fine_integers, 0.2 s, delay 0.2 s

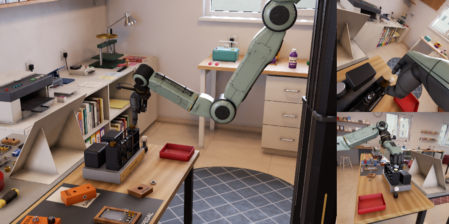R 630 -204 196, 10 1 -100, 12 -99 0, 27, tips 19 24 148, 20 88 150, 8 53 89, -13 48 80. Base. Camera 383 1571 839, 5 -94 -32, -100 -6 0
63000,-20436,19561,-31254,-1803,-1538,2719,1908,2403,14842,1968,8783,14989,822,5282,8935,-1326,4846,7980,0,0,0

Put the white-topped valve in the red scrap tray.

59202,-24802,19550,-30524,-1695,-6207,2743,1921,2380,14840,1958,8800,14986,817,5290,8935,-1324,4847,7993,5,0,3
